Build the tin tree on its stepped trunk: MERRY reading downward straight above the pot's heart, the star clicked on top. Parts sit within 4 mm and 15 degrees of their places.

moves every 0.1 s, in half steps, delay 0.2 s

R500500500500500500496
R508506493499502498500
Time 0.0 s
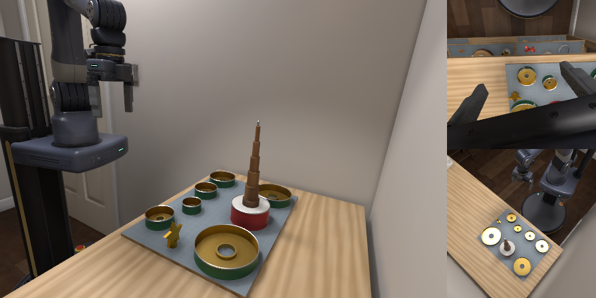C516 R427527407500600501524499597110e371429457

R520516482499504498487
R539532464499510494500
R562550447497516490484
R576564434495524487500
R582572429493528483483
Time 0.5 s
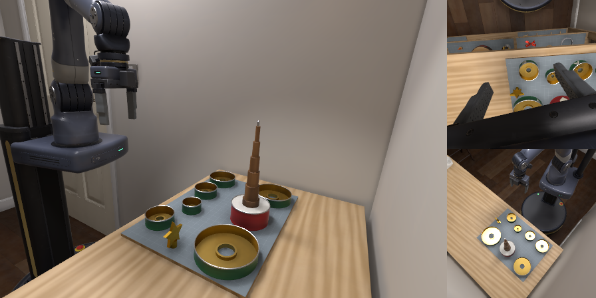C516 R436533400504600499531499595085e380432450

R582572429492532482500
R583574428489534481483
R583576431486536480500
R583578431486536480483
R578578435485534481500
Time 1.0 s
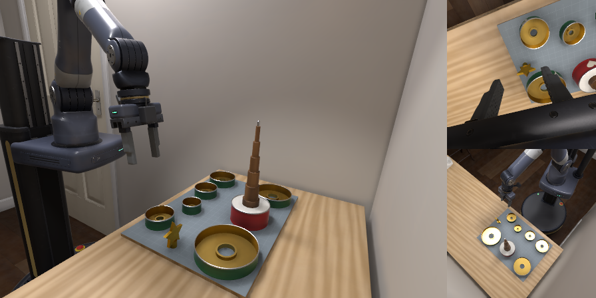C516 R458554381517598488558500582055e399443432

R578584438484534484484
R573588447485530486500
R568590457486524487493
R552578471490518490500
R533556486493512495500
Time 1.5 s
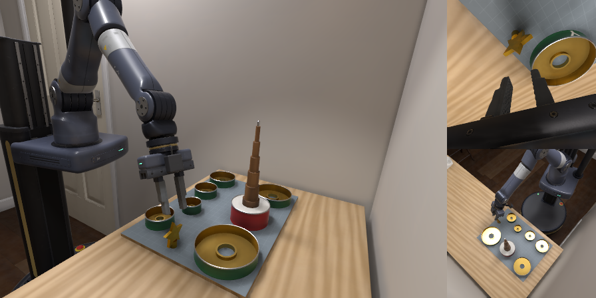C516 R478578366524593470579500562026e418462420

R516528496496506497500
R504510500
hold
hold
hold
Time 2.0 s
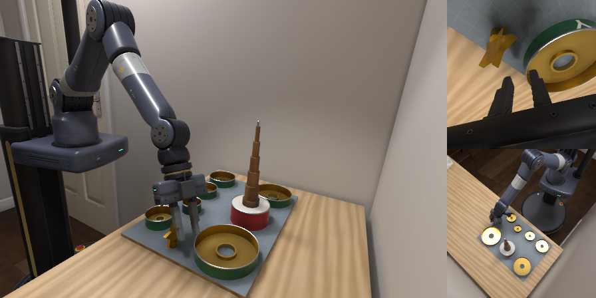C516 R483586364524591467582500557026e424469418

hold
hold
R498496501
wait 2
R499498498
R508504489
R518512479499502498500
R524526470
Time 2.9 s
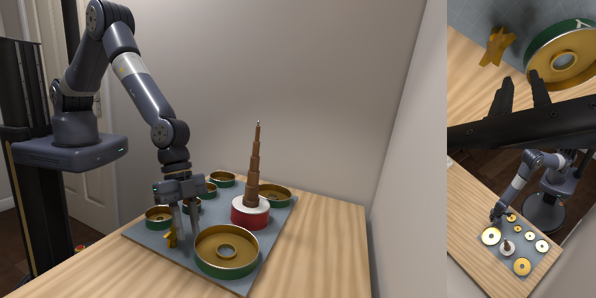C516 R484586363524591467582500558026e424470418

R527536466
R519538473
R510530485500500500474
R503514494
R500504500
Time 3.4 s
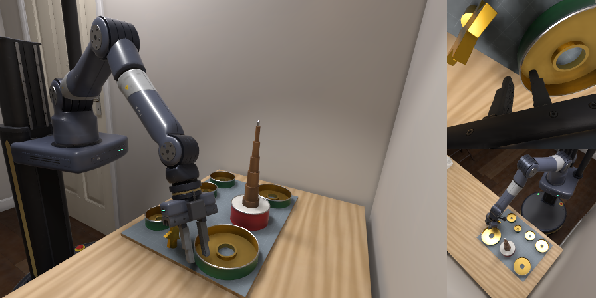C516 R490596356524591466582499557020e428481413

hold
hold
R498498501
R498494501
R498478501
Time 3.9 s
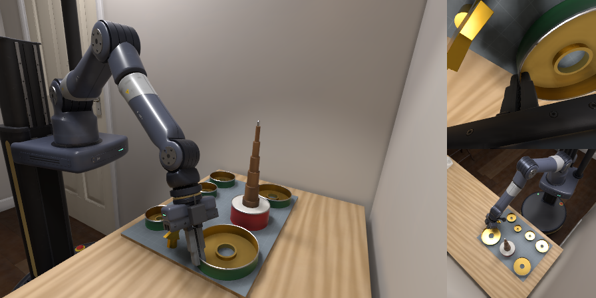C516 R490596356524591466582499557003e428482413

R500456500
R502426499500498500500
R504400500500494500500
R509382500500486500500
R515372498500480500500
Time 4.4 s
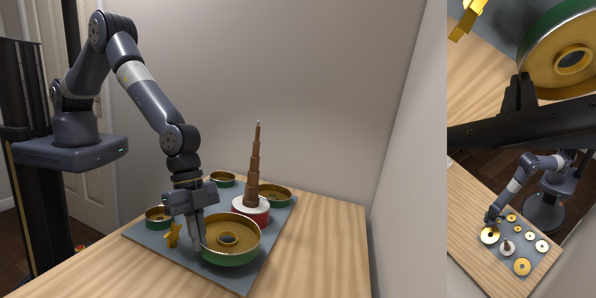C516 R491581356525591466581500559003e425473416

R518366499502474499500
R521366504502470499500
R524368510500470500500
R527368515500468500500
R531372526500468500500
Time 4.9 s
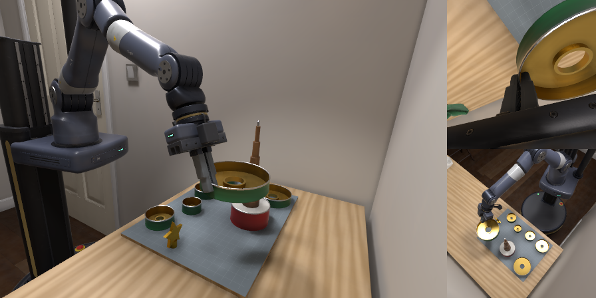C516 R497546356532591474565499576003e416460421

R536376539499468498500
R545400560499470498500
R552422576502472499500
R557464592502476499500
R555498598500480500500
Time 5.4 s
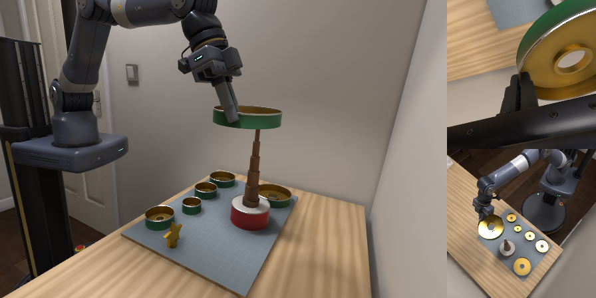C516 R508517369539591484540499592003e416455427

R541516578500486500500
R524518551500492500500
R508510523
hold
R496498500502500499500
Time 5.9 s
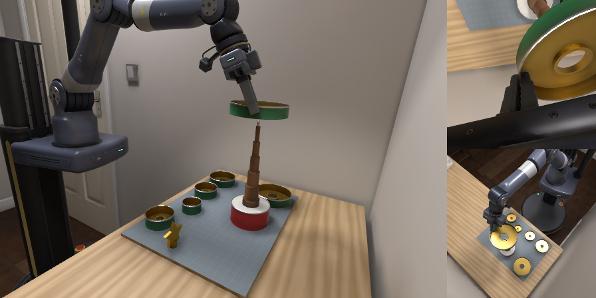C516 R518519386540591488529499596003e420455434

hold
hold
R497514499
R498534501497500499500
R498558501
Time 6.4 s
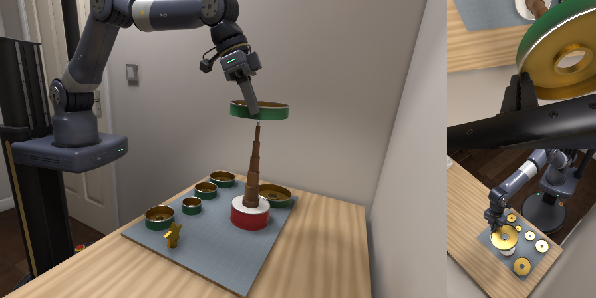C516 R518520386540591489529499596003e420455433

R497578502
R497588499
R497588499
R498588501
R498590501
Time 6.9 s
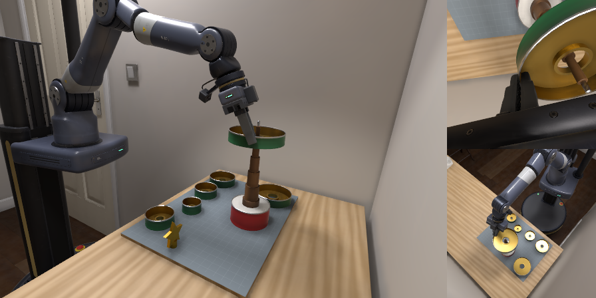C516 R518541386541591488529500596003e423459432

R498588501
R497582499
R497564499
R498542501
R497520502
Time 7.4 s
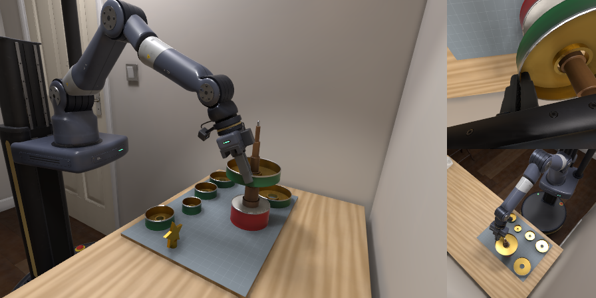C516 R517564386541591488529500596003e429467429

hold
hold
hold
R500506500
R502516499
R500532500
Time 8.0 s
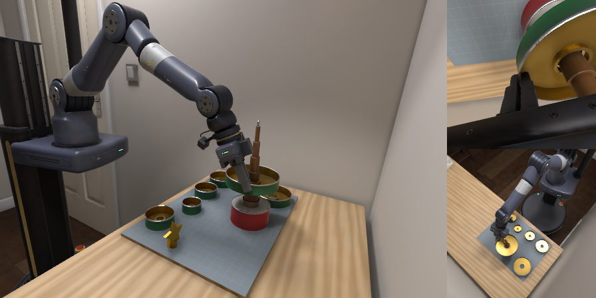C516 R517567387541591488529500596003e430469428

R498544501
R498542501
R498532501
R497516499
hold
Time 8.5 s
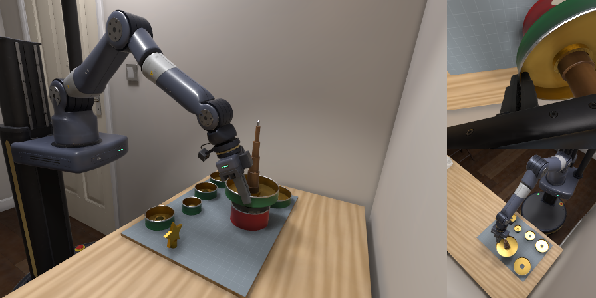C516 R518577387541591488529500596003e433474427

hold
R498498501
R498498501500500500515
hold
R498494501
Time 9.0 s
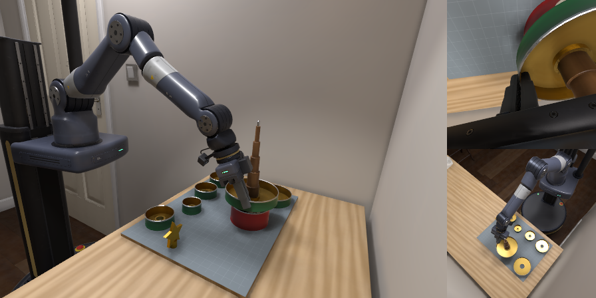C516 R517578386540591488529500596009e433474426

R494482501
R486468503
R474450508
R469436515
R468436532500498500500
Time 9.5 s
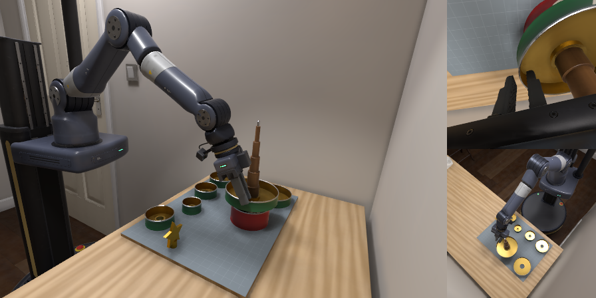C516 R514570388541590488529500596018e430469428

R471444555500494500503
R479458585499488498500
R490478609501482497500
R507502618501478497500
R523522613500476496500
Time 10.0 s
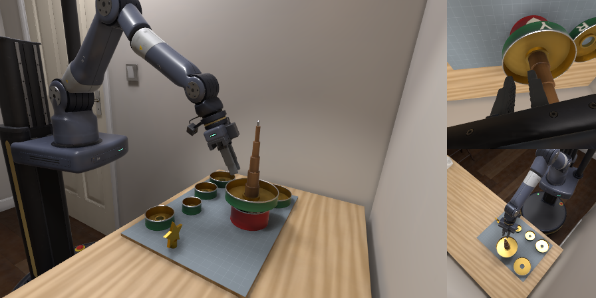C516 R509559405543590491521500598021e421455438

R538540607502474495500
R545552601502472495503
R553562594502472495500
R557566585502474495503
R557568576503478496500
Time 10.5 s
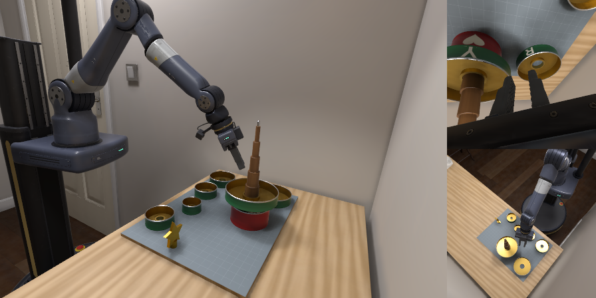C516 R519571434547588502497499600024e431460447

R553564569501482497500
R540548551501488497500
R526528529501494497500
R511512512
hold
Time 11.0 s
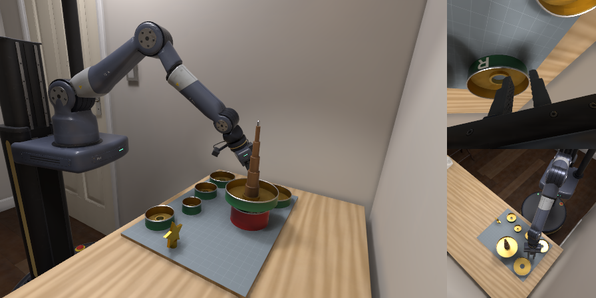C516 R531585450548587509483499599026e442475453

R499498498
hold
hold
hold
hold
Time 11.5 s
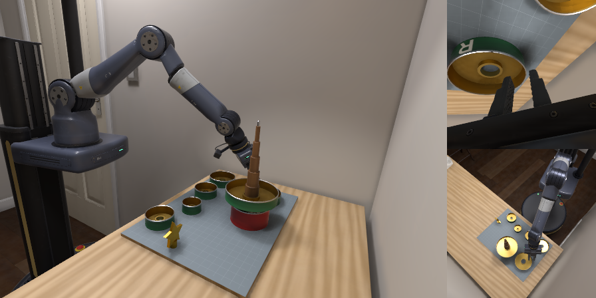C516 R532586450549587509483499598026e442475453

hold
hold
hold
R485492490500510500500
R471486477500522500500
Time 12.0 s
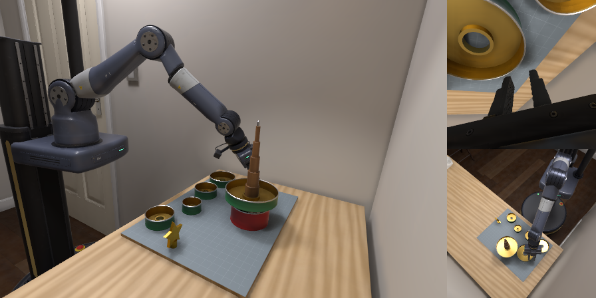C516 R532586450549587509483499598026e442475453

R461482467500538500500
R457486465500548500500
R458488466500550500500
R461490471500550500500
R457494473500552500500
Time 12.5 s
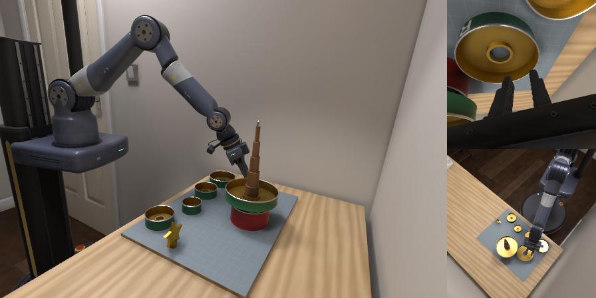C516 R522583442549587493517499599026e438468454

R454496475500552500500
R450500476500554500500
R445506480499556498500
R445514488499552498500
R453518494500540500500
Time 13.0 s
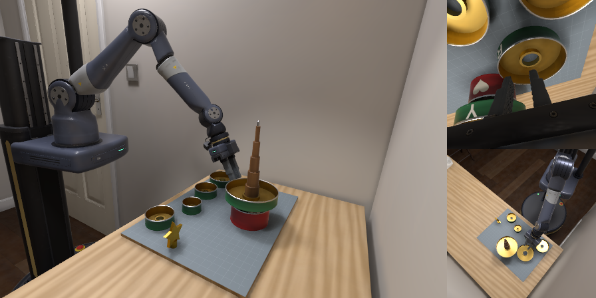C516 R509583436539587470561499579026e435464458

R467516498500526500500
R483506498
R493500499
hold
hold
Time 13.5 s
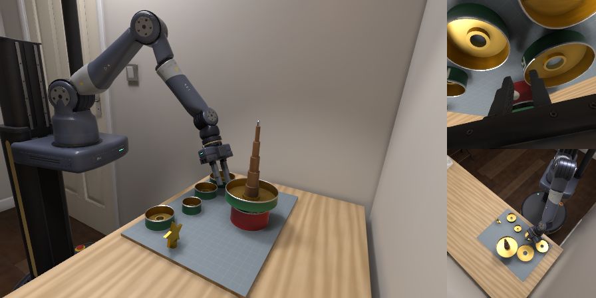C516 R502586435532587463576499565026e436464460

R509504488
R519512473
R528526464
R529534463
R523536471
R513528481500500500474
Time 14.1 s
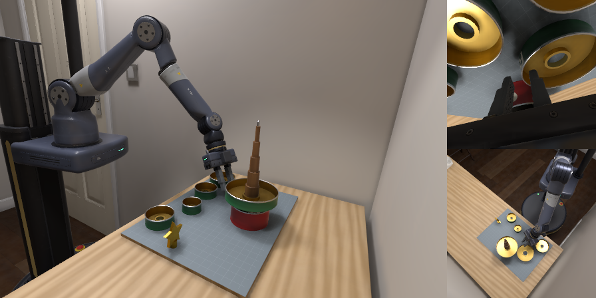C516 R508591429532587463576500565026e440471456

R505514493
R501504497
hold
hold
hold
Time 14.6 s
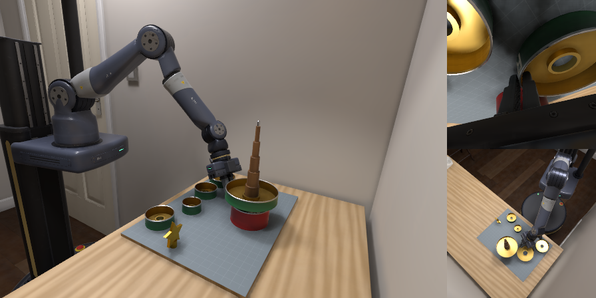C516 R510596427532587463576500565004e442475454

R500496500
R508486507
R522474515
R535458526
R541442532502502499500
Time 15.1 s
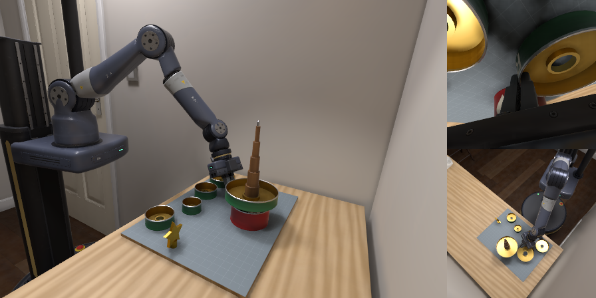C516 R513593428532587463576500565003e442474455

R522422527502506499500
R498406517500512500500
R477392508500518500500
R466384501500524500500
R460378495500530500500
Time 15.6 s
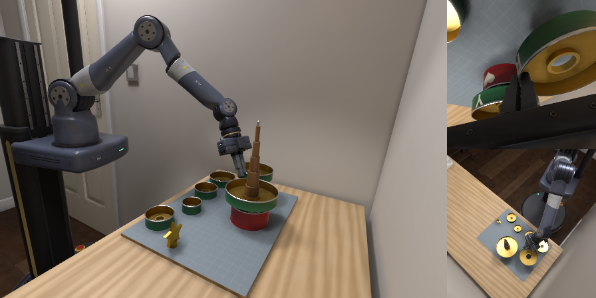C516 R516572434529587460581499558003e435464460

R459380493500534500500
R462380489500534500500
R462380482500536500500
R465382471501536502500
R470384459500536500500
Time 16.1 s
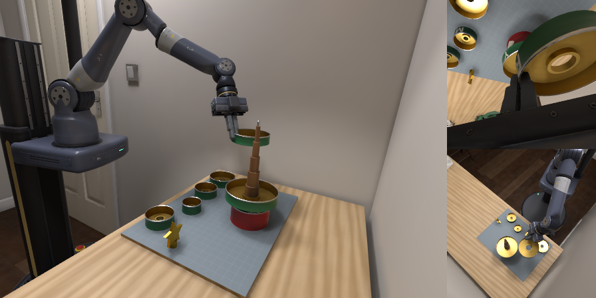C516 R507539432516587453595499531003e421449462

R478400441500534500500
R489424424498528501500
R504462406498524501500
R515494404500520500500
R517510424500514500500
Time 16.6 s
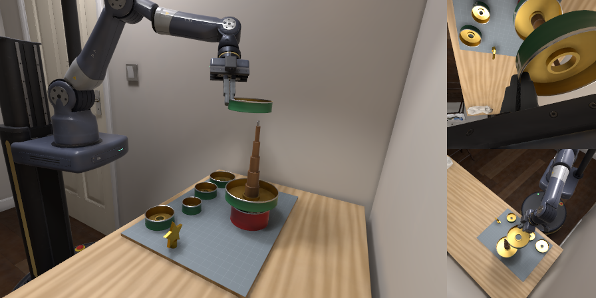C516 R504516415502587451600500503003e420449456

R512512452497508499500
R504508479
R499502494
hold
hold
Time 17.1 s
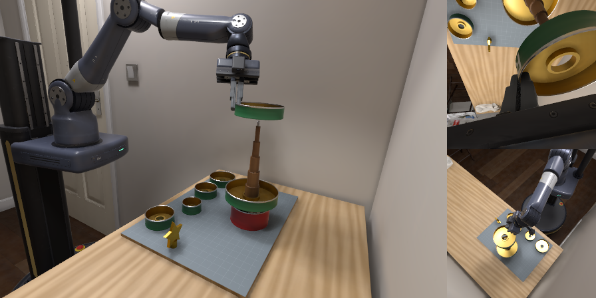C516 R507519403498587450600500496003e425454450

R500514500
R502532499501500497500
R500558500
R498578501
R498588501
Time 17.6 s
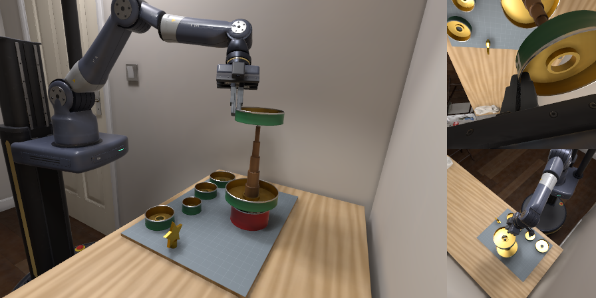C516 R507526403499587451600499496003e426456450

R498588501
R497588499
R497582499
R497562499
R497542502
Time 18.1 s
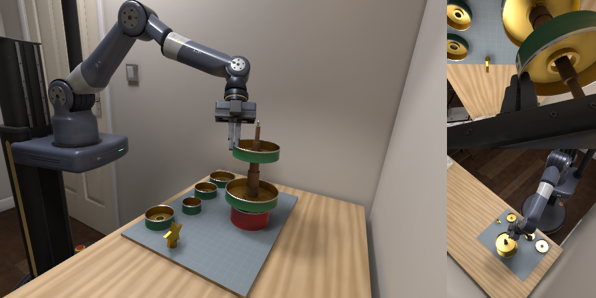C516 R507550403499587451600499496003e432462449

R498520501
hold
hold
R497498499
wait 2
R497506499
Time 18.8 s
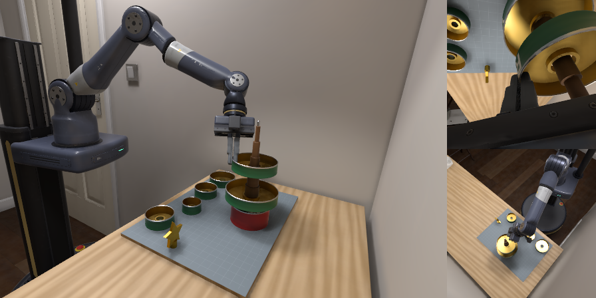C516 R507557403499587451600499496003e434464448

R498518501
R498534501
R500546500
R497542499
R497530499
R497514499
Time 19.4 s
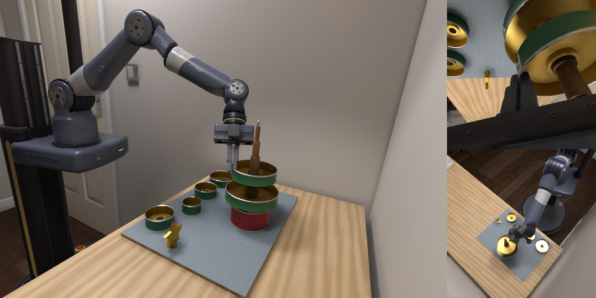C516 R507565403499587451600499496003e437469448

R497504499
hold
hold
R498498501500500500515
hold
hold
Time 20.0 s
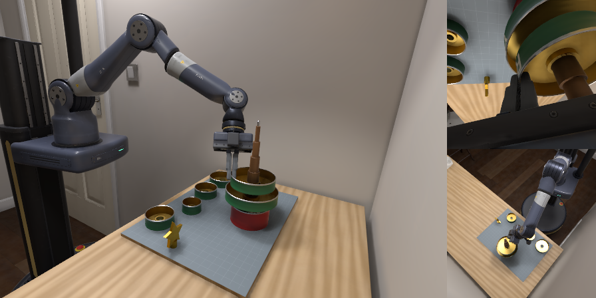C516 R507568403499587451600499496003e438469448

hold
R499492503
R500478512
R498460522
R497444531
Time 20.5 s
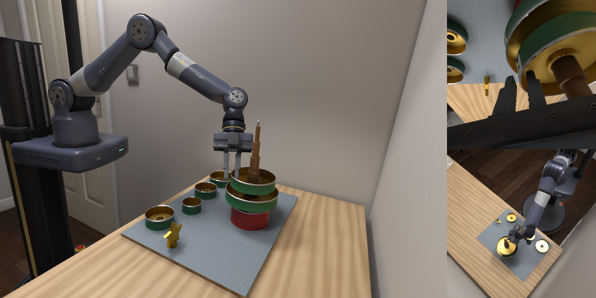C516 R507567404499587451600499496018e437468448

R499448542
R497468552500496500500
R494498567500486500503
R493526589500474500500
R493544605500462500500
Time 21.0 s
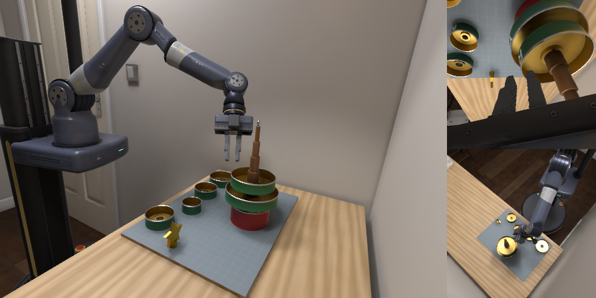C516 R507556415501587451600499499019e433461455

R493548610501454502500
R493548610501448502500
R494550611500444500500
R494550611500446500503
R493550614500446500500
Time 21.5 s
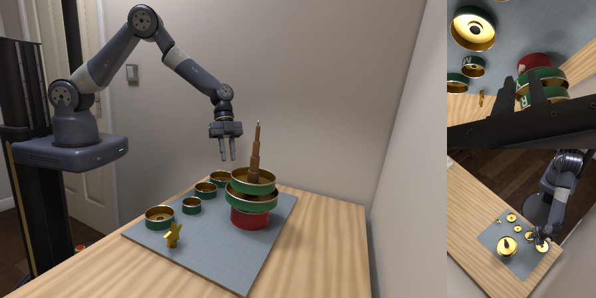C516 R505569444519587454592500538021e431459469

R493550610500450500504
R491548606503458501500
R492540587503470501500
R494526559500482500500
R495514532500490500500
